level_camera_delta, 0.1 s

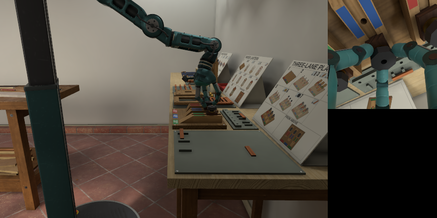R 197 245 993, 21 97 13, 82 -25 52, 31, tips 0 -23 152, 21 12 152, -20 12 152. Base. Camera 321, 0 26 96, 100 1 0

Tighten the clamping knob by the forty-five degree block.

R502499501501555500486t500514494i479488489m520489489 B500500500
